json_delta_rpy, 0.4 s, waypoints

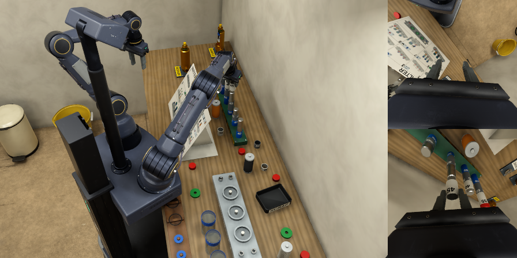R 648 69 240, 39 14 -91, -34 94 0, 31. L 261 299 393, 0 0 -100, -36 93 0, 52. Base. Camera -315 -980 1416, 39 56 -73, 81 -58 -2

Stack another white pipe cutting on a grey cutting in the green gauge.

{"right": {"position": {"x": -0.8, "y": -0.4, "z": -27.6}, "rotation": {"roll": 0.0, "pitch": 0.1, "yaw": 0.0}, "grip": 0.00}, "left": {"position": {"x": 0.1, "y": 0.0, "z": 0.0}}, "base": {"forward": 0.1, "left": 0.2, "turn_left": 0.0}}
